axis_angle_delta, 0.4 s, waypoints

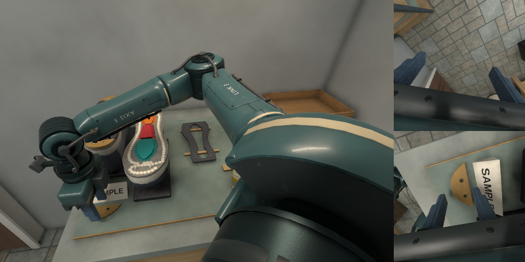R 421 -154 48, 0 1 -100, 66 -75 -1, 45. L 451 283 292, 0 0 -100, 0 100 0, 110. Base. Head -56 37. Camera 78 -72 470, 45 -66 -60, -83 -56 0

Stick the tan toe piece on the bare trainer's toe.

right position: 0.1 0.2 -2.6; rotation: 0.07 0.12 -0.99 0.5
base: 0.0 0.0 0.0
head: 0.1 0.0
